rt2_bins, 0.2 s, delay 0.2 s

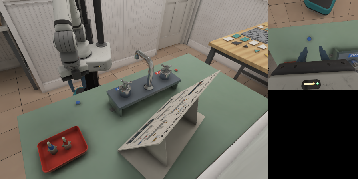R 550 52 935, 0 0 -100, -42 91 0, 42. Camera 1096 201 1414, -72 15 -68, 16 99 5

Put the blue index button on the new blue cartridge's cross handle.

0 128 126 115 128 128 128 159
